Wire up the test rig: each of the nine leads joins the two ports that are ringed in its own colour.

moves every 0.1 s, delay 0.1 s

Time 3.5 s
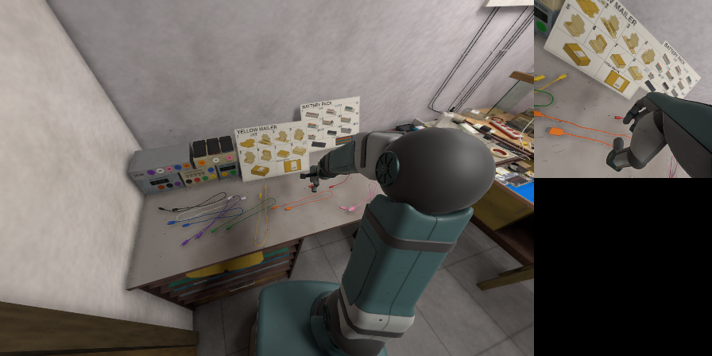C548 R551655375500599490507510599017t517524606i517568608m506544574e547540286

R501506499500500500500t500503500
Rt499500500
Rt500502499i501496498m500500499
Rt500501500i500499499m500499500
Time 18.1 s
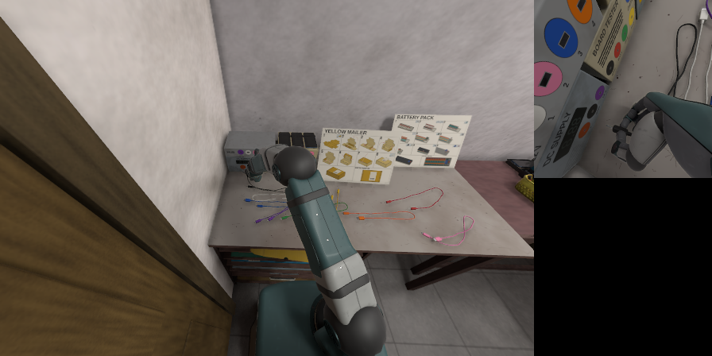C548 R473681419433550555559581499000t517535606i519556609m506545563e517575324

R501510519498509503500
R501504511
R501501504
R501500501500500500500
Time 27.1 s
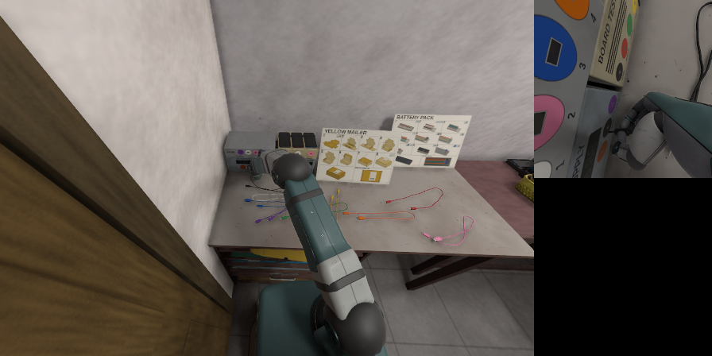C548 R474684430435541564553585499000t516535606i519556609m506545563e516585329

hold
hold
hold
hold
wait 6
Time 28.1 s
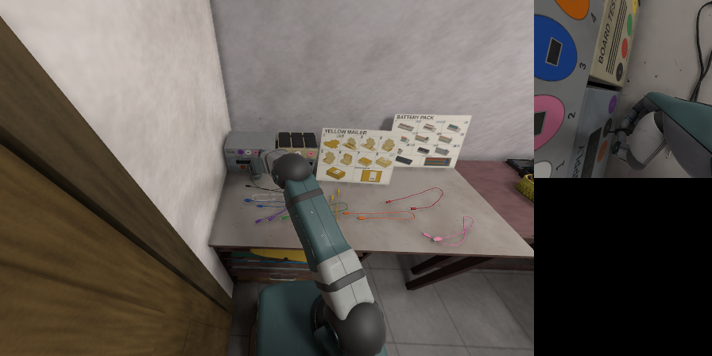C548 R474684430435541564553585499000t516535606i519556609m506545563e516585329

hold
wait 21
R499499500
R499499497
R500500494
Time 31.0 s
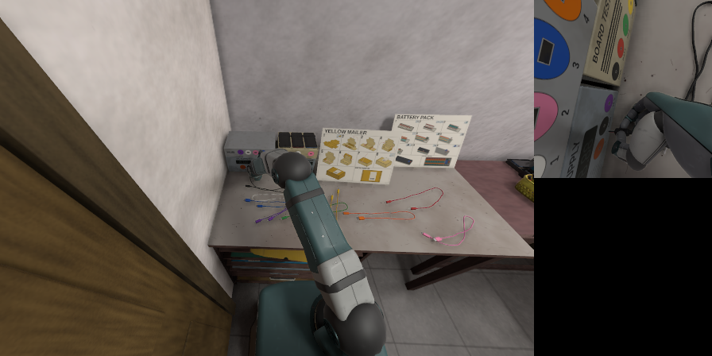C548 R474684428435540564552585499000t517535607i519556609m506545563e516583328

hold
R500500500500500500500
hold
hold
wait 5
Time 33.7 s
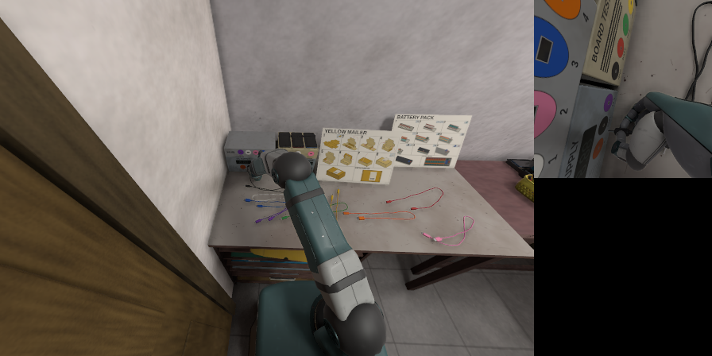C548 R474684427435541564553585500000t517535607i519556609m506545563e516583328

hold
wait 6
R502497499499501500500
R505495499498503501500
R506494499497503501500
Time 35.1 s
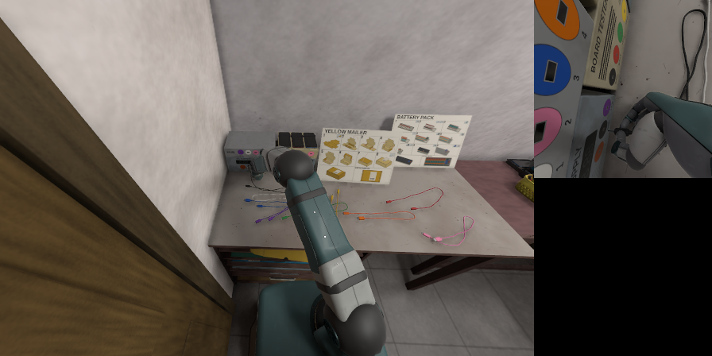C548 R476682427437542565552585494000t517535607i519556609m506545563e517581328

hold
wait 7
R500499502
R500499504
R500500505
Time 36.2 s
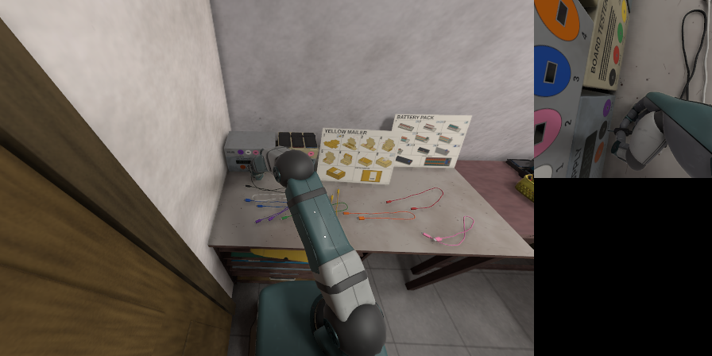C548 R477682427437542565552585494000t517535607i519556609m506545563e517581328

R500500505
R500500504
R500499504
R500500502500500500500
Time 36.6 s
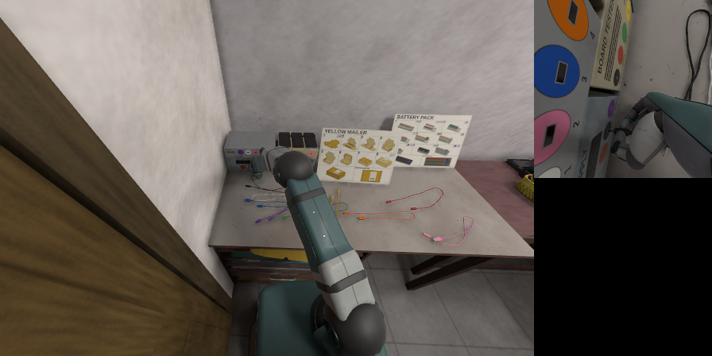C548 R477682429437543565552585494000t518535607i519556609m506545563e517582328

hold
hold
R499500500
R498501500t502517490i504483488
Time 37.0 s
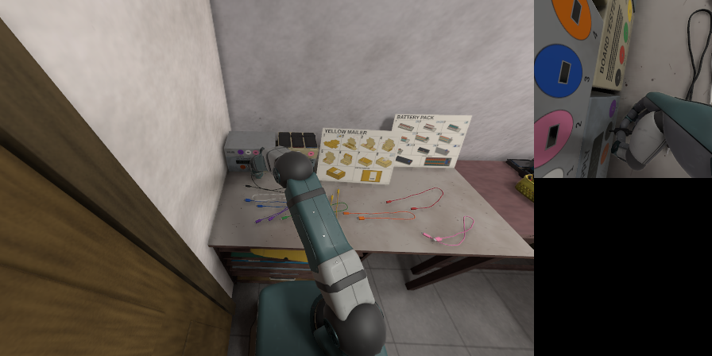C548 R476682430437543565552585494000t518535607i519556609m506545563e517583329

R498501500t502515492i503485490
R497501501t502514492i503486491
R497501501500499500500t502513493i503487492
R497502501t501512493i502488492
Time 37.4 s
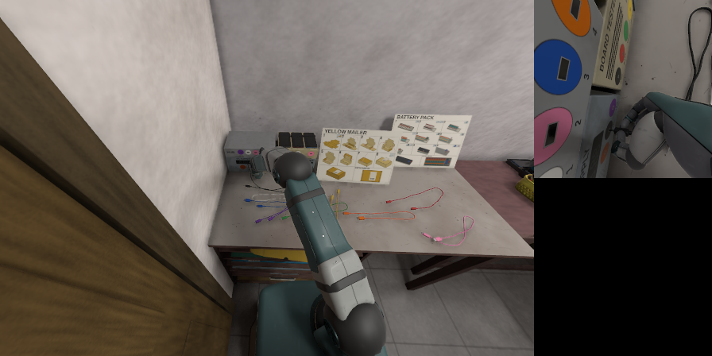C548 R476682430437543565552585494000t518535607i519556609m506545563e517583329

R498501501t501511494i503488493
R499501502i502489493
Rt501510495
hold
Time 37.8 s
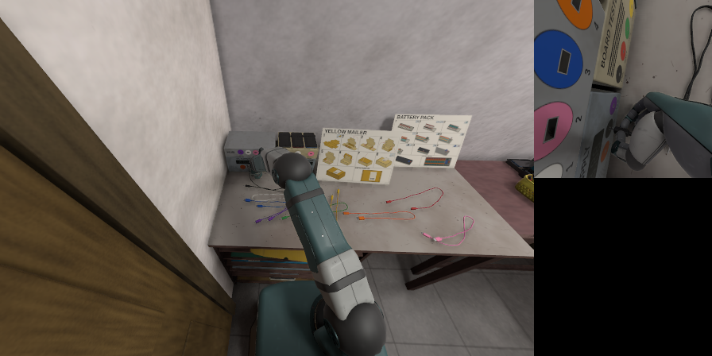C548 R475683430437543565552585494000t518535606i518556609m506545563e517584329

Ri500490494
R499499501
hold
hold
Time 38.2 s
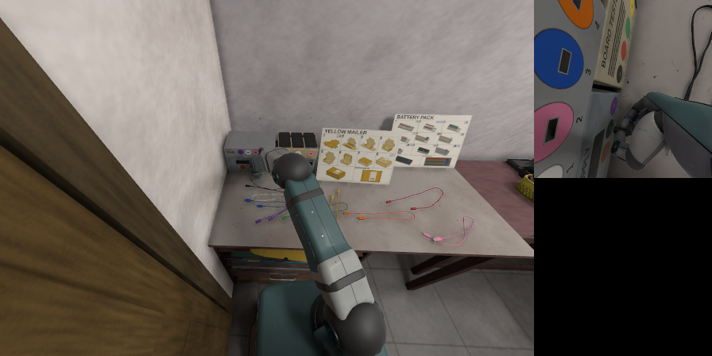C548 R475683430437542565552585494000t518535606i518556609m506545563e517584329

R500500500
hold
hold
R500500502
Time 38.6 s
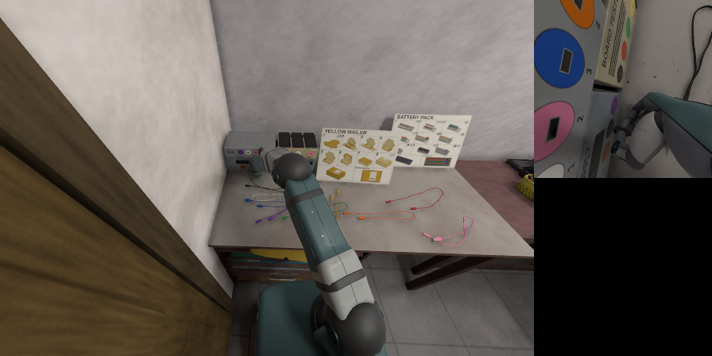C548 R475683430437543565552585495000t518535607i518556609m506545563e517584329

R500500504t502515492i503486491
R500500506t502519488i504481487
R500500507500500500500t503520488
R500499508i504481486
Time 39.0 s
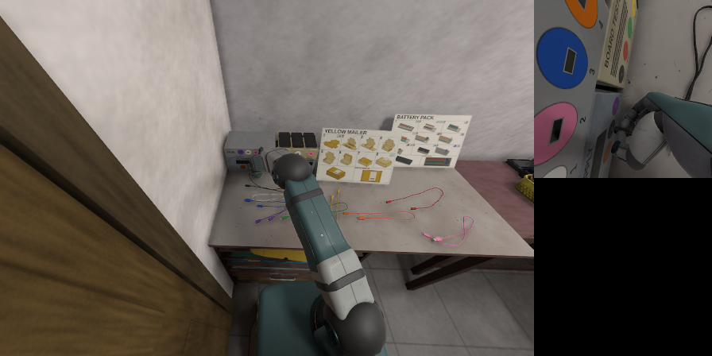C548 R475683432437543565552585494000t517535606i519556609m506545563e517585330

R500499508500501500500
hold
hold
hold
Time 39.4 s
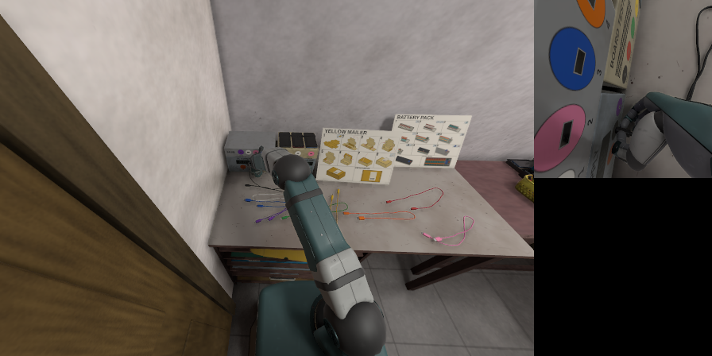C548 R475683433438543565552585494000t517535606i519556609m506545563e517586330

hold
Rt504518490i504482488
R500500502t502508496i502491495
R500500501t500499500i500501500
R500499499t500497501i500503500
R503497494500499499500t500495501i499505500
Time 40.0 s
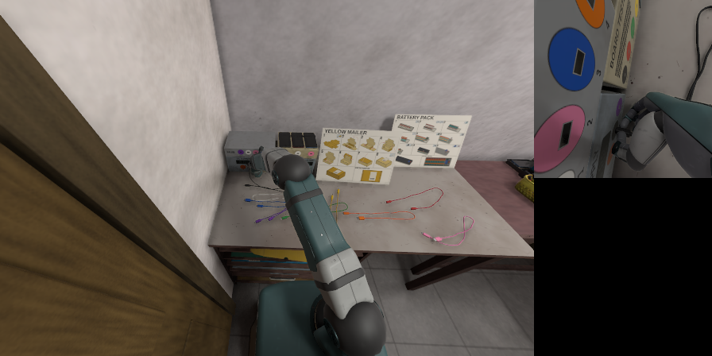C548 R475683433438543565552585494000t517535606i520556609m506545563e517586330

R506494487501496498500t500499500m500500501
R509488481504489494500t500496499i499506499m500499503
R509483480507481489500t501497499i499506499m500500506
R506483485510475485500m500499507
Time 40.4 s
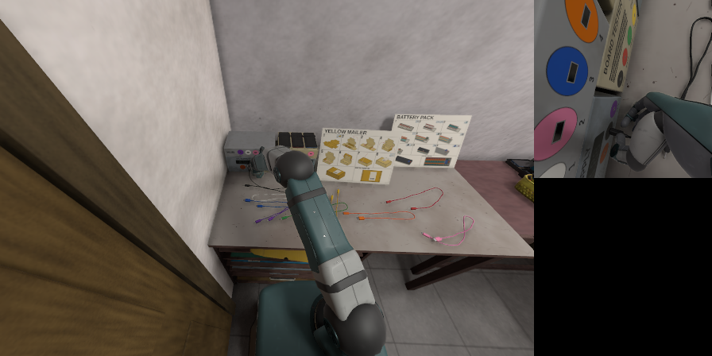C548 R477680428435544562555583499006t516531607i518561609m506544564e518581328

R503486491511472484500m500500506
R502490493511472483500m500500505
R502492492511472482500
R503495489512473482500m500500502
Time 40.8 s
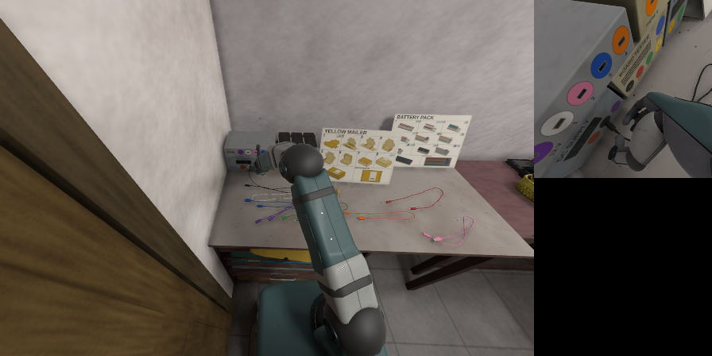C548 R479675423426552543566567533011t517528606i518566608m506544572e521573324

R504499486512473482500i500499499
R505504483512473481500m500500501
R504508482512473481500i500499500
R502513483513474481500
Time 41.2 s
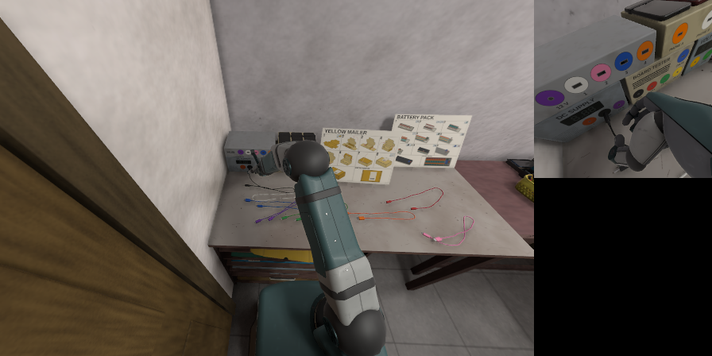C548 R481675417428565524561542568011t517528606i518566607m506544574e523569322

R500516484513474481500
R498519484512475481500
R498519485511478482500
R498515489509483487500
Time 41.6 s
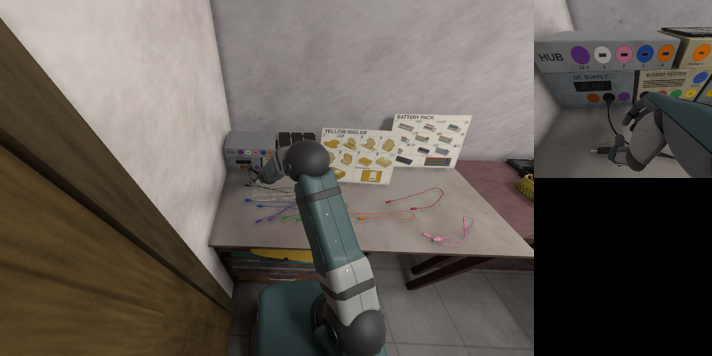C548 R482681410442580513539513591011t517528606i518565608m506544574e522570322

R498510493506489491500
hold
hold
R500500500500500500500
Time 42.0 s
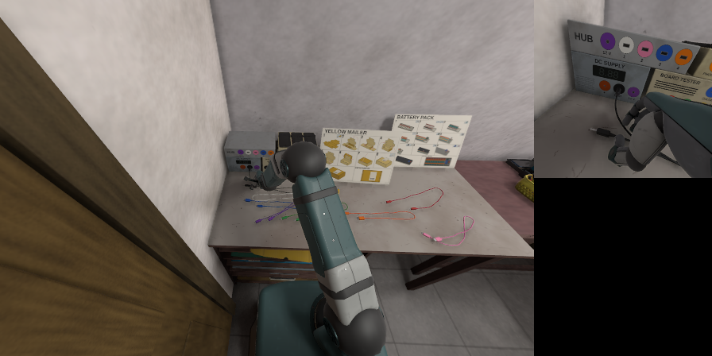C548 R481686406452587512523500597011t517528606i518565608m506544574e521571323

hold
R499500500
R494501501500499500500
R488502503500498500500
R484507504500498500500
R484511505500498500500
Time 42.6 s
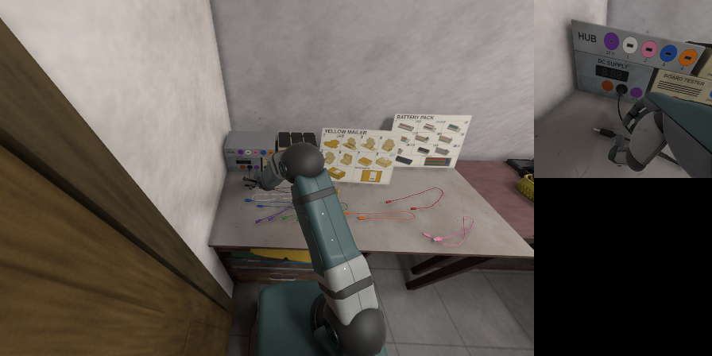C548 R479687407451587511522500598011t517528606i518565608m506544574e520572323

R489514503
R496514501t500505500i500495500
R499510500
Ri500495500
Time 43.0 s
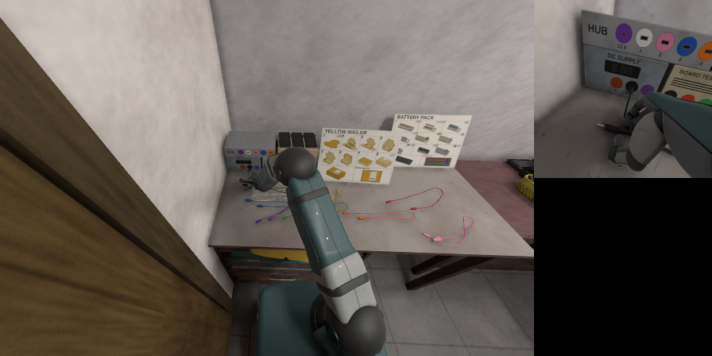C548 R475691408451587510520500598011t517528606i518565608m506544574e517577325

R499504498i500500499
R499504498t500501500i500501500
Rt500501500
R499503498t500502500
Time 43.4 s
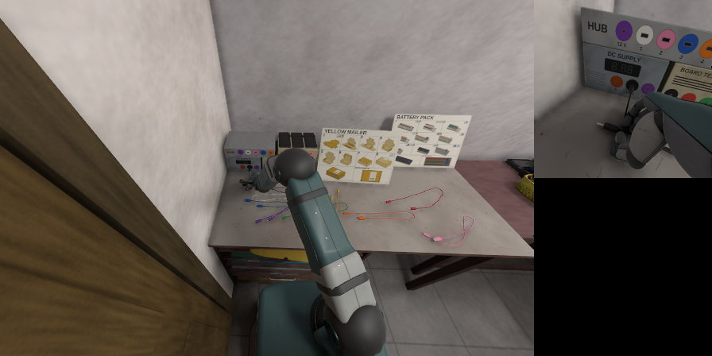C548 R474692409451587510520499598005t517534606i518563607m506544574e517578326

R499503499499500500500t500503500
hold
hold
R499501498t500501500
R499500498
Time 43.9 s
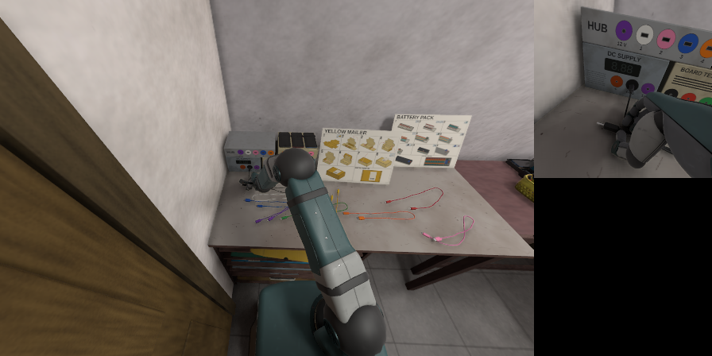C548 R474692409451587510520500598002t517536606i518563607m506544574e517578326

Rt500500498i500496499m500500499
R499502499t500501500i500496500m500499500
R499503499i500495500m500500501
R499504499i500501500m500500501
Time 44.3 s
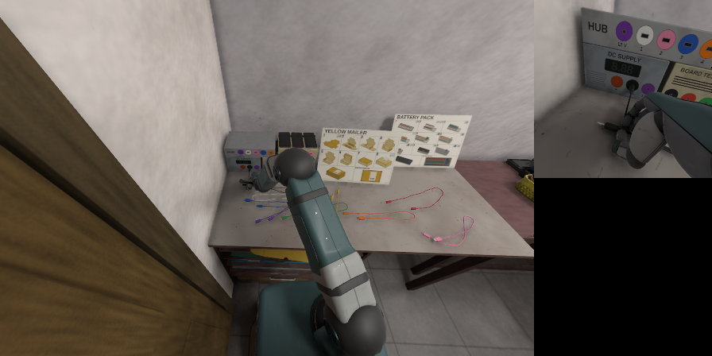C548 R474692408451587510520500598001t517537605i518563607m506544574e517578326

Ri500501500
Rt500501500
hold
Rt500501500
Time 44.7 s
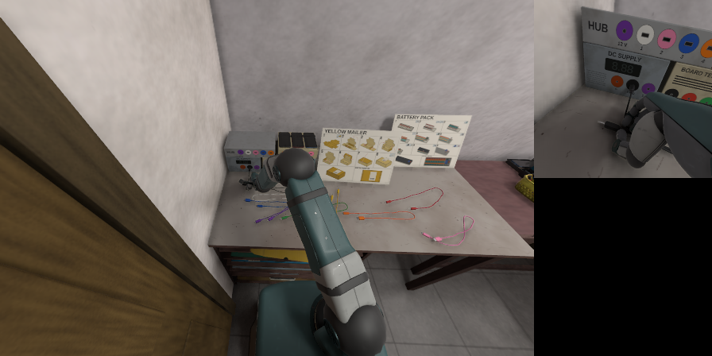C548 R474692409451586510520500598000t518538606i518563607m506544575e517578326

Rt500501500
R500500500500500500500t500501500
Rt500499499i500499500
Rt501506496i501492497m500500497
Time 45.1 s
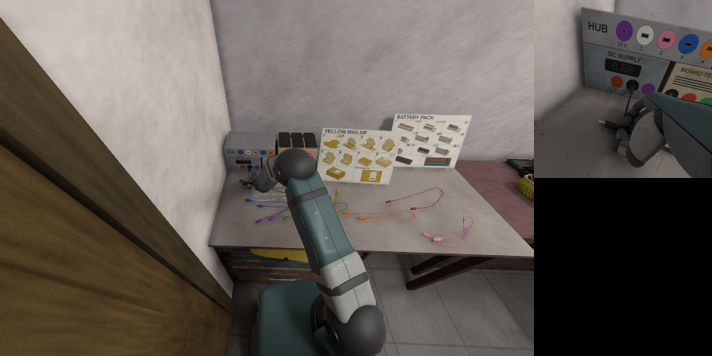C548 R474692409451586511520499598000t518539606i518563607m506544575e517578326

Rt502512491i503486493
R500500500t502514491i503485492m500500497
Rt502511494i502488494m500500497
Rt501510495m500500497
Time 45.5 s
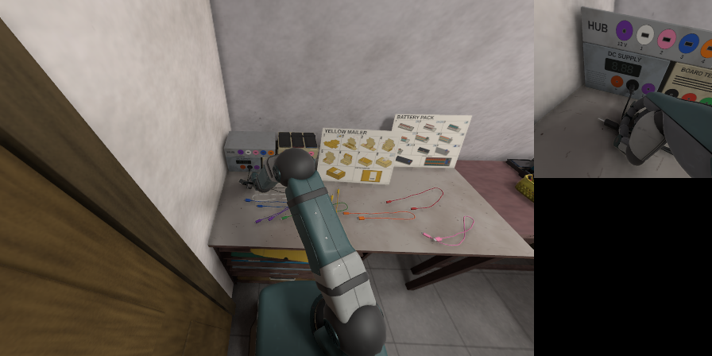C548 R474692409451587510520500598000t519545602i521556604m506544571e517578326

Rt501511494i500489495m500500497
Rt502511493i502488494m500500497
Rt502507496i501492496m500500499
Rt500496500i499500499m500500503
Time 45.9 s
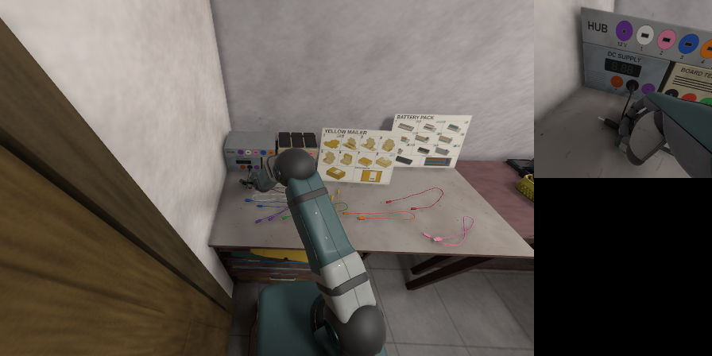C548 R474692409451587510520500598000t518545604i520555606m507544568e517578326

Rt500487503i498508502m500500505
Rt500485503i498510502m500500505
Rt500484504m500499503
Rt499488502m500500502
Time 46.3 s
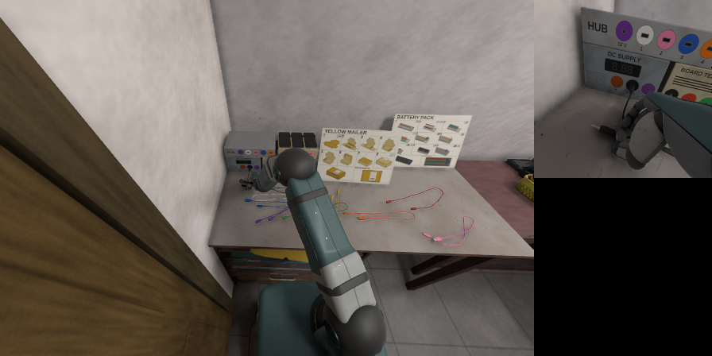C548 R474692409451587510520500598004t518534605i518562607m507543572e517578326

Rt500491501i500502500
hold
Rt499499500i500499500
Rt500506498i501495498m500500498
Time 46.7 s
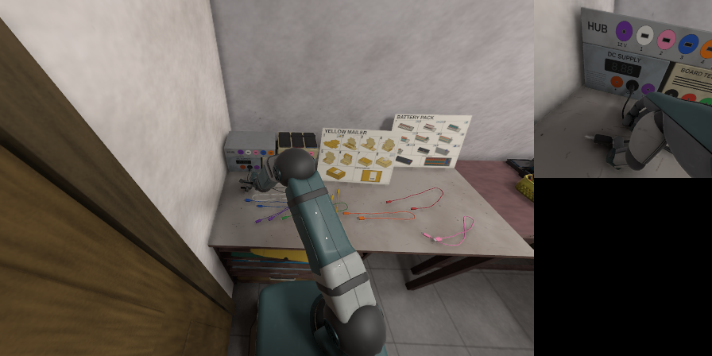C548 R474692409451587510520500598014t518525606i518565607m507543574e517578326

R501498499t500512497i502490496m500500497
R502494498t500515495i502488494m500500497
R507489497500501500500t500510497i501492497m500500497
R514486496500502500500t499494503i498509504m500500503
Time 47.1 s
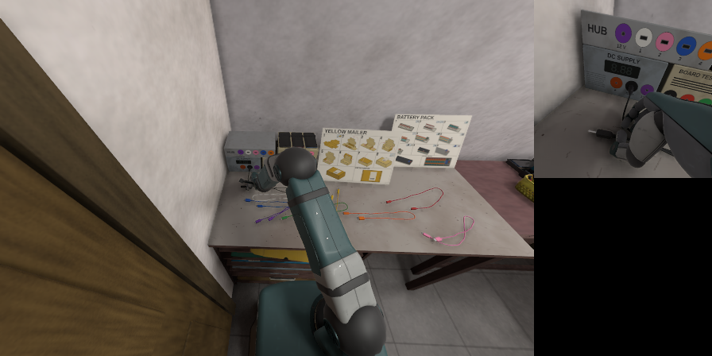C548 R475691408451587510520500598000t518535603i519556604m507543571e517577325

R516488497500502500500m500500502
R515493497500502500500
R509498498m500500502
hold
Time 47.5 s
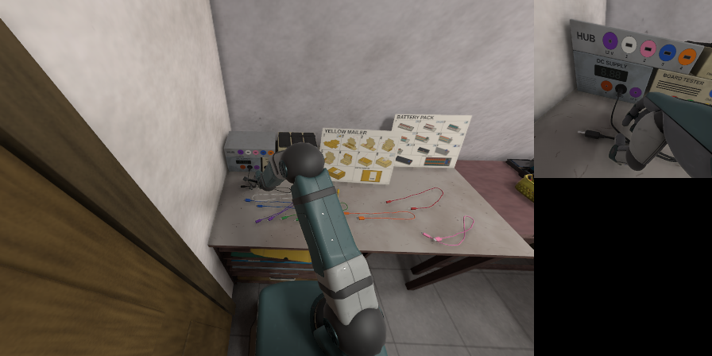C548 R480687407451587512523500597008t517530606i518564607m507543573e520572323

hold
hold
R497498500499498498500
R493496500499495495500
R488494499499490491500
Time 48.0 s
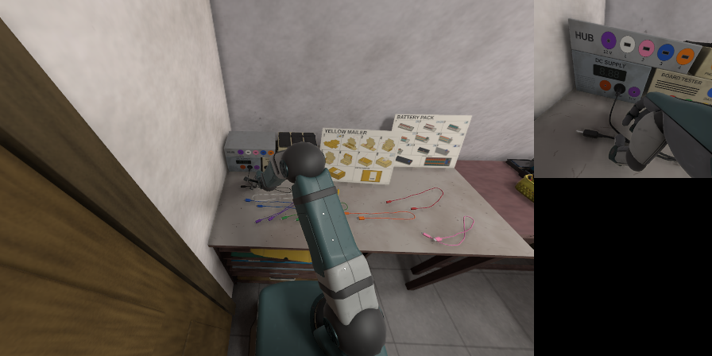C548 R481687407452587512523500597010t517529606i517565608m507543574e521572323

R485494499499487489500
R485497499499488490500
R489500500499491493500
R494501500
